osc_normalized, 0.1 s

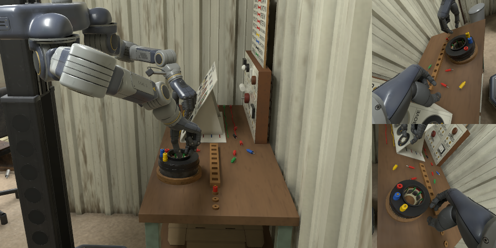R 410 -110 114, 2 -1 -100, 69 72 0, 22, tips 15 29 124, 24 65 125, 6 65 125, -9 40 65, -21 39 59. L 383 189 139, 0 0 -100, -71 70 0, 10, tips 15 -29 125, 15 -65 126, 6 -43 74, -10 -40 66, -21 -39 60. Base. Camera 489 -1177 583, -6 94 -33, 100 6 -1

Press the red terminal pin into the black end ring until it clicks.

[0.143, -0.075, -0.059, 0.005, 0.008, -0.005, 0.55, 0.000, 0.000, 0.000, 0.000, 0.000, 0.000, 0.000, 0.000, 0.000, 0.000, 0.000, 0.000, 0.000, 0.000, 0.000, 0.000, 0.000, 0.000, 0.000, 0.000, 0.000, 0.78, 0.000, 0.000, 0.000, 0.000, 0.000, 0.000, 0.000, 0.000, 0.000, 0.000, 0.000, 0.000, 0.000, 0.000, 0.000, 0.000, 0.000, 0.000]
